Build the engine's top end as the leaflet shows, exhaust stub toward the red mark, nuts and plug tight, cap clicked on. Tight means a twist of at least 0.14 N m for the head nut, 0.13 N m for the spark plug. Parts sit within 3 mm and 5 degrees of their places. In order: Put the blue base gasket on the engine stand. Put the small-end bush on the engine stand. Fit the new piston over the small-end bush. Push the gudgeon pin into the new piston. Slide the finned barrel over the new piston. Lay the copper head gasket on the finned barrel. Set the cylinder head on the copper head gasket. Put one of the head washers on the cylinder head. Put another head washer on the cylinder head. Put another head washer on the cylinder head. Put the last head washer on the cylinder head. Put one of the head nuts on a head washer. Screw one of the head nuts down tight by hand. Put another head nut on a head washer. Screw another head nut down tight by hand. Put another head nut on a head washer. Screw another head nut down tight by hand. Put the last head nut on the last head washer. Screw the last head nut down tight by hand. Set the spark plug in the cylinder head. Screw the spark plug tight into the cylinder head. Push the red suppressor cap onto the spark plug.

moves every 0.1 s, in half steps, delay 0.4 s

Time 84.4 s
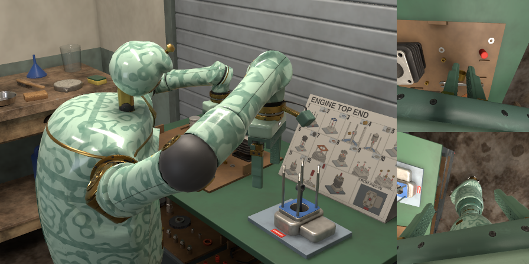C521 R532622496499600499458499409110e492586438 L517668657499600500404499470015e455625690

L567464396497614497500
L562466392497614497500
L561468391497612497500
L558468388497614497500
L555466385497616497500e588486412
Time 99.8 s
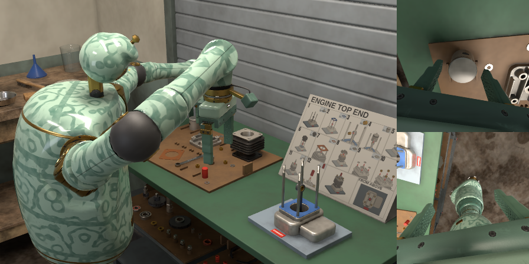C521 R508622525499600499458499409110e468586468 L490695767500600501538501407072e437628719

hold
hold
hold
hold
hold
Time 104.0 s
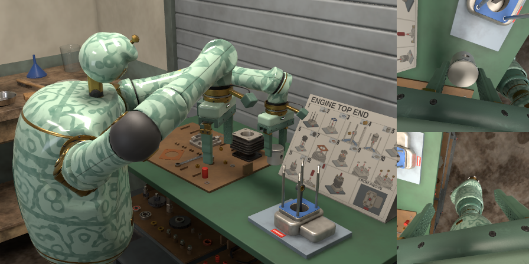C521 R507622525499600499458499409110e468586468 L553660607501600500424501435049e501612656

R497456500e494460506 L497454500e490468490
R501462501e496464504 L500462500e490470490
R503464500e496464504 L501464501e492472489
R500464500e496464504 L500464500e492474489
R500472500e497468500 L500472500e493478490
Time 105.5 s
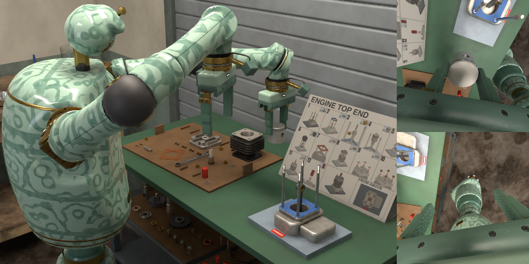C521 R507604525499600499458499409110e466569469 L553643608501600501424501435049e497598651

B519474467
R499498499 B518475468
B516479472
B512485480
B506492490
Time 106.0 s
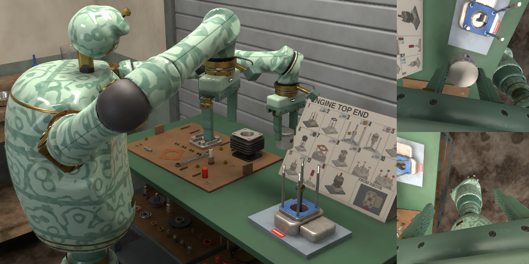C521 R509605510499600499451499413110e463569456 L561643590501600501419501441049e509598634

hold
L497496506497500500500
L497496503
hold
hold
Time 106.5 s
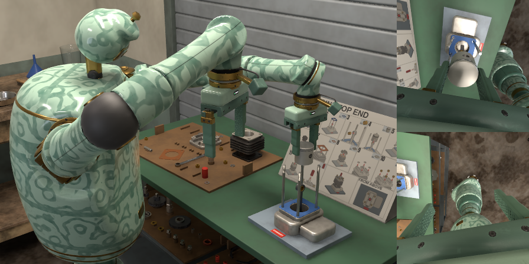C521 R510605495499600500445499416110e461569446 L567643570501600501415501447049e517598621

hold
hold
L496518507500496500500
L494540514501494501500
L494562514501494501500
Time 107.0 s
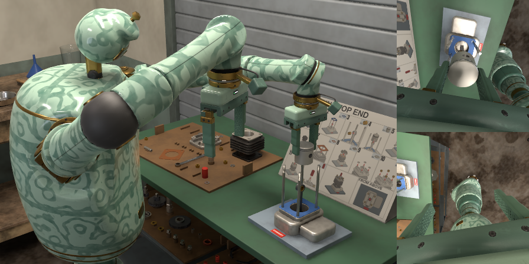C521 R510604495499600499445499416110e461569446 L567643570501600500415501447049e517598622

L497568508
L499564501
L500546500
L499524499
hold
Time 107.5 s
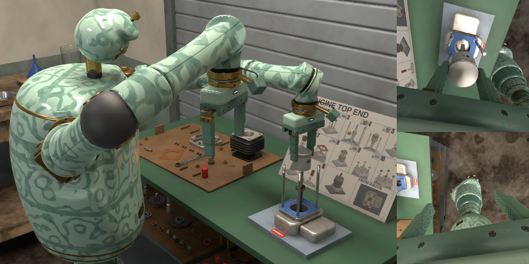C521 R510604495499600499445499416110e461569446 L566652573500600501417501444049e518605625

hold
L499498501
hold
L497504500
L499506499499498499500
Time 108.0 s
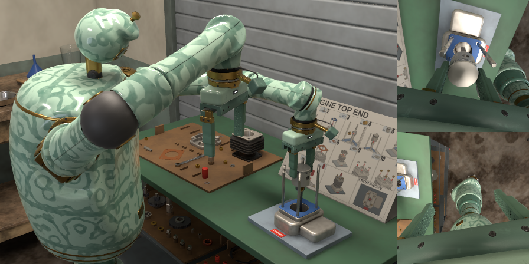C521 R510604495499600499445499416110e461569446 L566661573500600501417501444049e518609626

L499510499
L500508500
L499510501
L499508501
L497508500
L499508499
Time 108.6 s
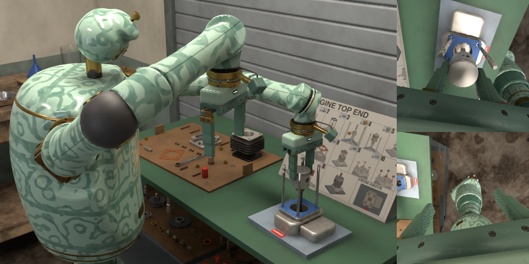C521 R510604495499600499445499416110e461569446 L566663573501600500418501443049e518610626

L500510500
L500510500
L499510501
L497508500
L499508501
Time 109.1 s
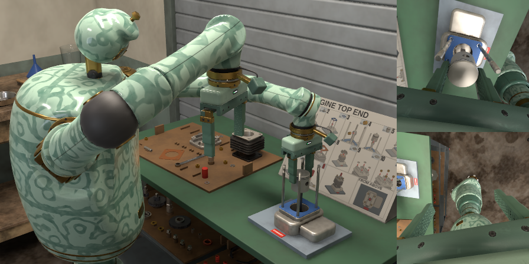C521 R510604495499600499445499416110e461569446 L566665573501600500418501443049e518612626

L499510501
L499510501
L499510501
L499508501
L497508500
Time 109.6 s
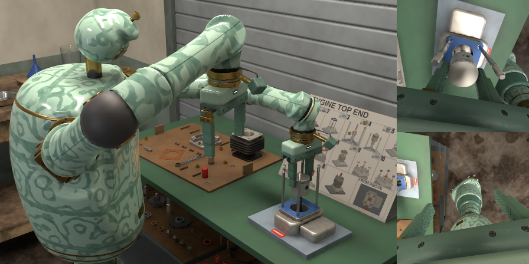C521 R510604495499600499445499416110e461569446 L566669573501600500418501443049e518613626

hold
L499498501
hold
hold
hold
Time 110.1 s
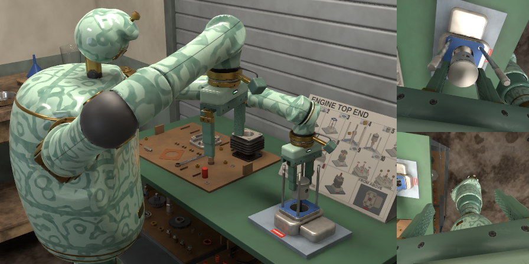C521 R510604495499600499445499416110e461569446 L566671573501600500418501443049e517615626

hold
hold
L500498500500500500511
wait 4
L497486500
L497468500
L499446501
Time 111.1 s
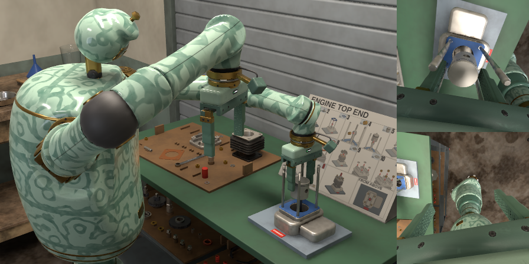C521 R510604495499600499445499416110e461569446 L566670573501600500418501443060e517615626

L500430500
L500424500
L497430500
L497450500
hold
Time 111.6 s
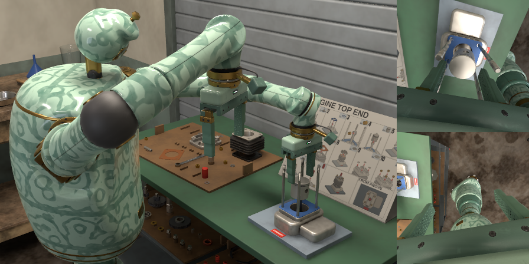C521 R510604495499600499445499416110e461569446 L566661573501600500418501443060e518609626

hold
hold
L497480508500500500462
L494464523
L485474565
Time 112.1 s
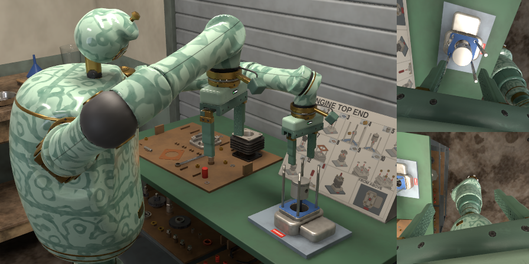C521 R510604495499600499445499416110e461569446 L566651573501600500418501443060e517603626

L476504604501498501500
L468522628
L464530632500496503500
L457536631
L453540624500498500500
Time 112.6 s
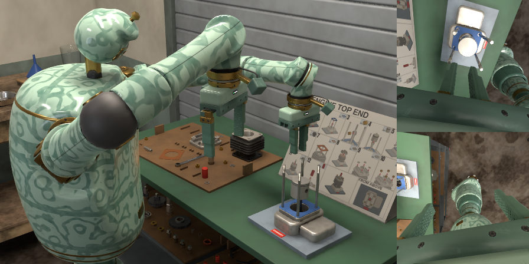C521 R510604495499600500445499416110e461569446 L563647584501600500418501443022e516601638

L443542622501498501500
L437542619501496501500
L433542615
L430544615500498503500
L426542613500498503500
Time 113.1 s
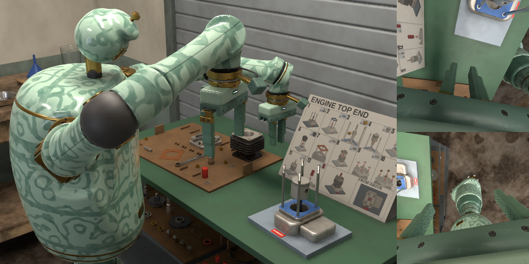C521 R510604495499600499445499416110e461569446 L550657620501600500419501441022e502608670

L422542612
L415538602500496500500
L407536593
L401536591
L401536588501498501500
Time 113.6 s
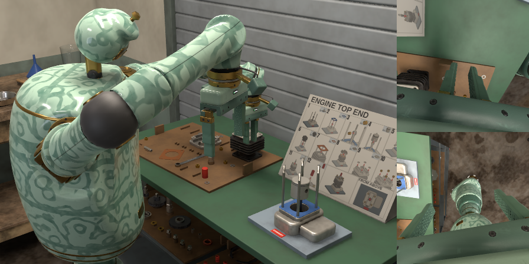C521 R510604495499600499445499416110e461569446 L533667646501600500420500439022e477612692

L398536590501496501500
L398534588e371474508
L397534586e377478497
L397534581500498500500e381480487
L394532578e389480477
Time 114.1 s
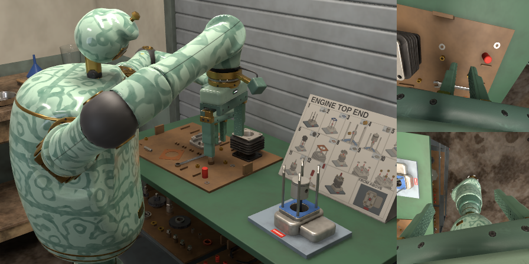C521 R510604495499600499445499416110e461569446 L508676669501600500422501437022e445607701

L389532578500496500500e389486469
L386530575e396492462
L387530573e403498458
L386530572501498501500e410504453
L394530566e427508457
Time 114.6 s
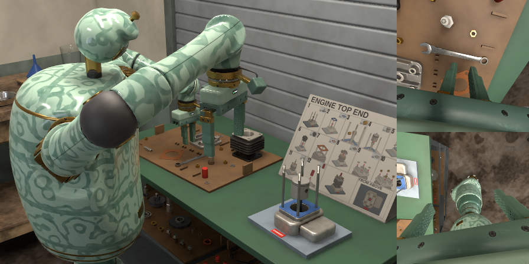C521 R510604495499600499445499416110e461569446 L480685690501600500423500436022e413602697

L417534553e455506471
L449534533e489494491
L477522517e504490501
hold
L499500501500498500500
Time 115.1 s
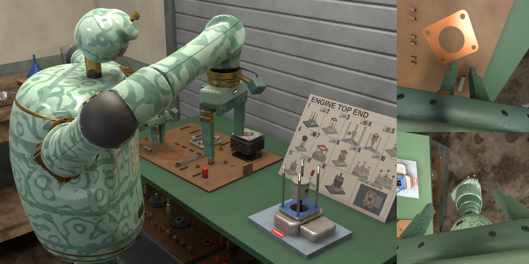C521 R510604495499600499445499416110e461569446 L452694706501600500424500435022e393603686

hold
hold
hold
hold
L501498499
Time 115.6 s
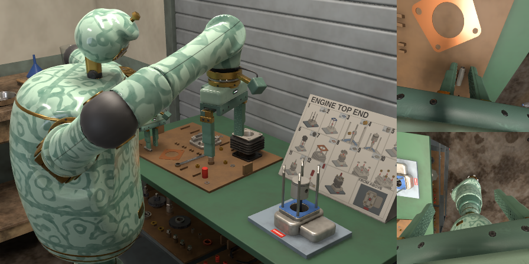C521 R510604495499600499445499416110e461569446 L449697708500600500425500434022e393602686

L503498497
hold
hold
hold
L497502500
L496506501500502500500e506494503
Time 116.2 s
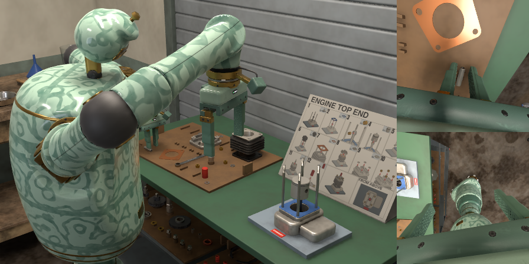C521 R510604495499600499445499416110e461569446 L450697708500600500425500434022e394602686

L494508503e507488504
L494508503501502501500e511488506
L497508503e508492506
L499508501
L499510501
L497512500
L500510500
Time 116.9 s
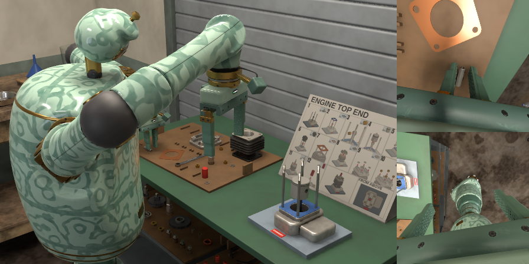C521 R510604495499600499445499416110e461569446 L449698708500600500424500435022e396600687

L500510500
L500510500
L500510500
L500510500
L500512500
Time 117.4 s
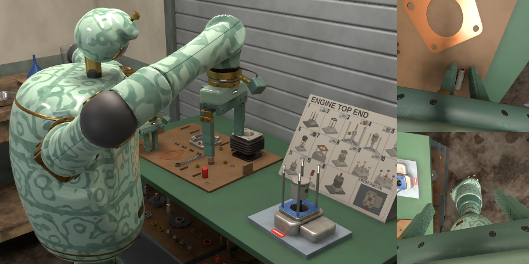C521 R510604495499600499445499416110e461569446 L449701709500600500424500435022e396601688

L500500500
hold
hold
hold
hold
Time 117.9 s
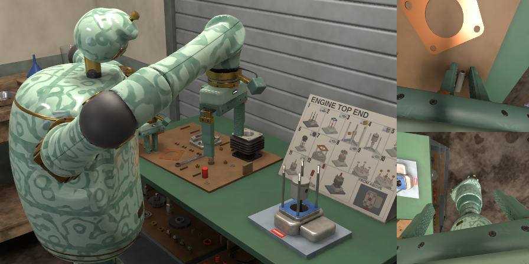C521 R510604495499600499445499416110e461569446 L448702709500600501424500435022e397601689

hold
L500500500500500500478
hold
hold
hold
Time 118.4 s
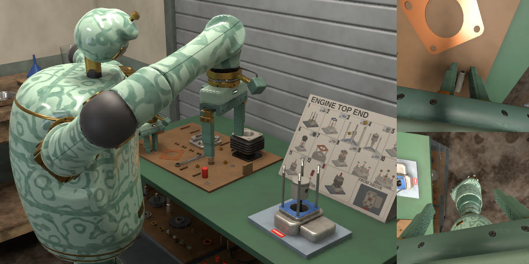C521 R510604495499600499445499416110e461569446 L448702709500600500424500435022e397601689

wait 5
L497500500
hold
hold
L503476497500502500500
L513454490500508500500
L547450471500528500500e514480506
L584456449500546500500e538494522
L607462435500558500500e560502533
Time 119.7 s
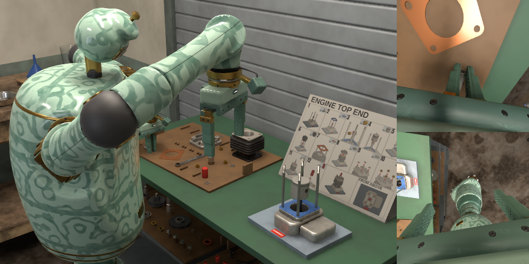C521 R510604495499600499445499416110e461569446 L448702709500600500424500436011e397600688

L608464434499562501500e576506538
L611464431497564500500e584512538
L613464432499564499500e591518534
L611464431499564499500e600524528
L607464429500564500500e603526523
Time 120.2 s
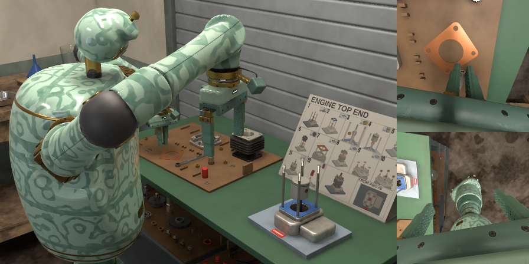C521 R510604495499600499445499416110e461569446 L466691698500600501406500465011e407598694

L604464424500566500500e610530516
L602464418499568499500
L599464415499568499500
L597462414500570497500
L593462409500572497500
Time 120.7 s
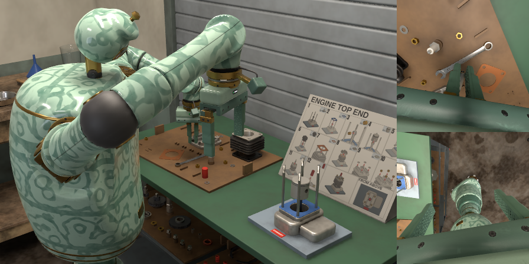C521 R510604496499600499445499416110e461569446 L495681681499600500403499522011e433604701

L588462404500574500500
L578462399500574500500
L569460396500574497500e608510448
L567458391500578497500e607502438
L565458389499578499500e604500427
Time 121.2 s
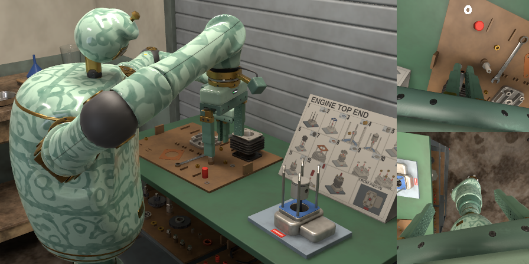C521 R510604496499600499445499416110e461569446 L521672659500600500435500576011e465612697

L560460386500578500500e597498419
L555458385499576499500
L546458380499578499500
L539458379499578499500
L534462377500578497500
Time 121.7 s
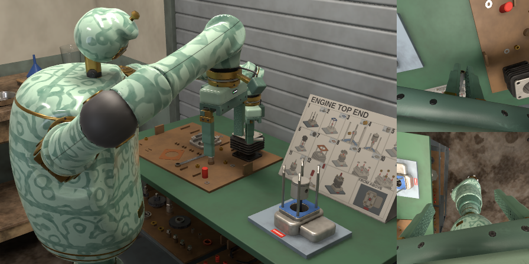C521 R510604495499600499445499416110e461569446 L540662631499600501498499600011e493613680

L534466383500574497500
L527482401499562499500
L517498431499544499500
L508504465499524499500
hold
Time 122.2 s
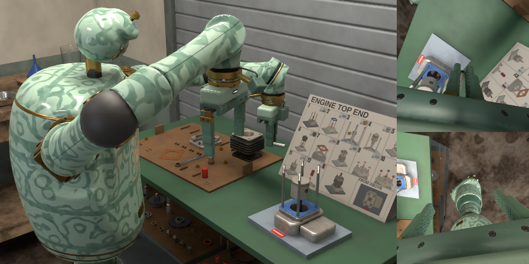C521 R510604495499600499445499416110e461569446 L552651600500600501564499577011e512611653

hold
L499500501
L500504500
L501526501499498499500
L501552501
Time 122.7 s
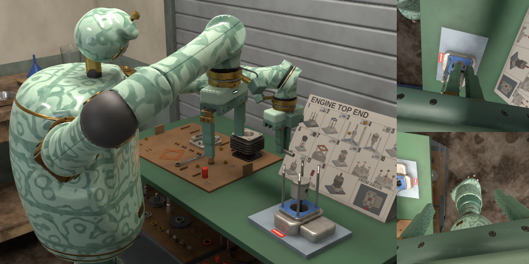C521 R510604495499600499445499416110e461569446 L555650588500600501583499556011e515612644

L501576501
L503584500
L500578500
L499560499
L499534499
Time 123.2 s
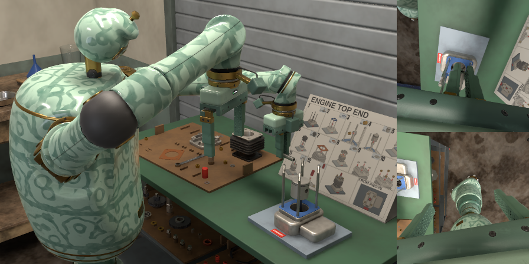C521 R510604495499600499445499416110e461569446 L556658588501600500582499557011e514619645

hold
hold
L499498501
hold
hold
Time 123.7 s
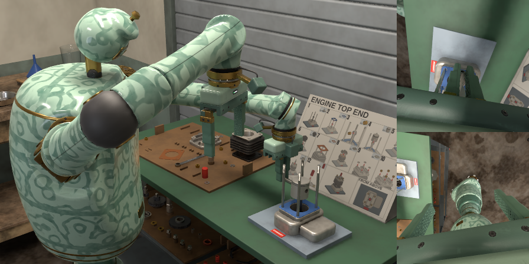C521 R510604495499600499445499416110e461569446 L556673588501600500582499557011e512628644

L499498499
L500498497
L500498497
L501498496
L501498496
L501498496
L501498496
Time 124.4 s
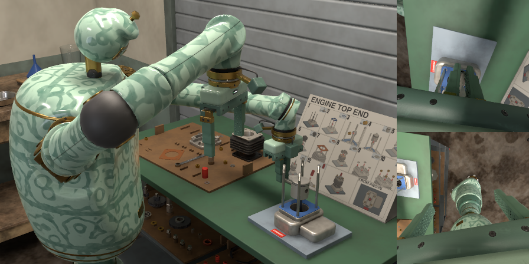C521 R510604495499600499445499416110e461569446 L556673587501600500582499557011e512628644

L501498496
L503500494
L504500493
L504500493
L504498493
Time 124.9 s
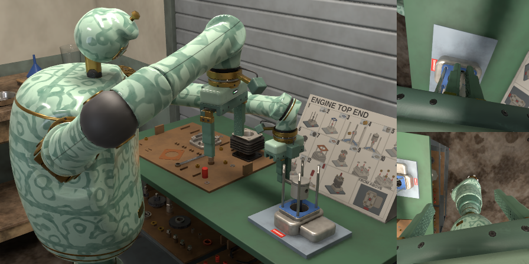C521 R510604495499600499445499416110e461569446 L557673586501600500582499557011e513628643

L506498492
L506498489
L504500490
L504500490
L506500492
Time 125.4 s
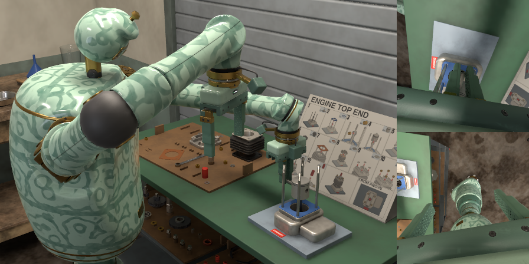C521 R510604495499600499445499416110e461569446 L558673584501600500582499557011e513628640

L507500490
L507500490
L504500490
L506500492
L506500492
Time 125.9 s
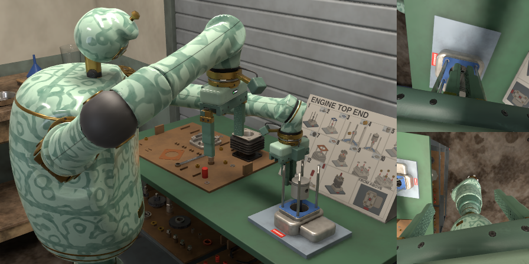C521 R510604495499600499445499416110e461569446 L560673581501600500582499557011e514627637

L504500493
L501500496
hold
hold
L500500500500500500510
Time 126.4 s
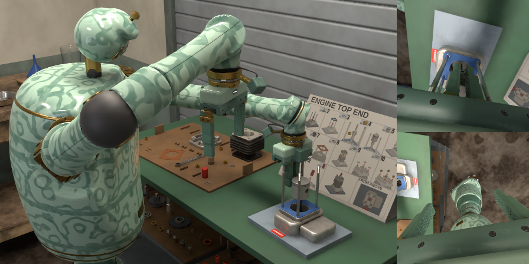C521 R510604495499600499445499416110e461569446 L562673579501600501582499557011e515627634

L500500500500500500508
hold
hold
hold
hold
hold
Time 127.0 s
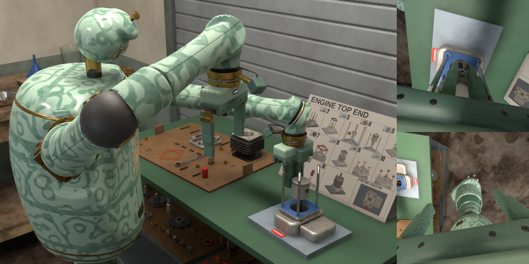C521 R510604495499600499445499416110e461569446 L562673579501600501582499557019e515627633

L496500510487500493500
L494500523472500483500
L500500525454500470500
L508498520444500462500
L508496511459500473500
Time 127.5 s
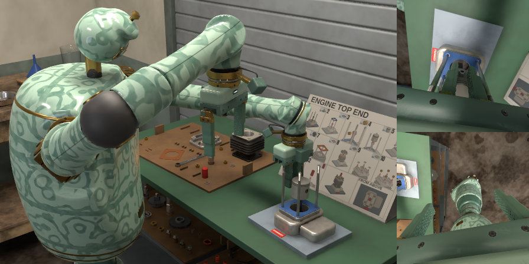C521 R510604495499600499445499416110e461569446 L562673580503600498582499557019e514628636

hold
hold
hold
L500500500500500500495
L500498497
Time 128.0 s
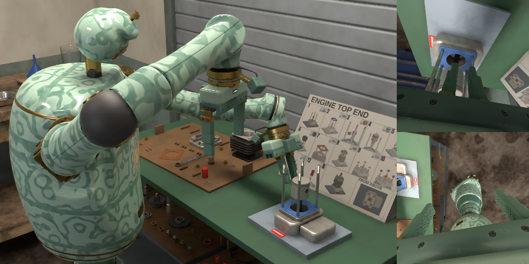C521 R510604495499600499445499416110e461569446 L562673584525591466582499557019e503640655

L502498493
L503500492
L504500493
L504500493
L504498493
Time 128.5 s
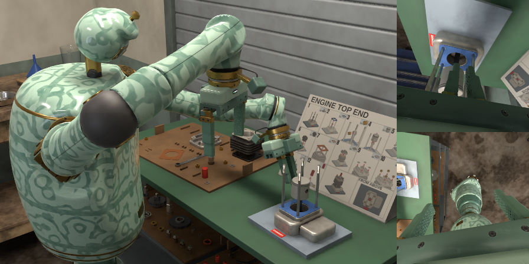C521 R510604495499600499445499416110e461569446 L563673583524591466582499557014e504640655

L504498493
L504498493
L503500494
L500500497
hold
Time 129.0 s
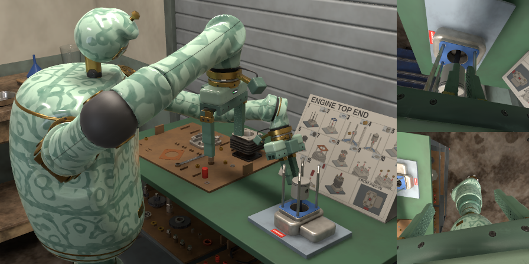C521 R510604495499600499445499416110e461569446 L564673581524591466582499557014e505640653

hold
hold
L493490510
L486474520
L486444520
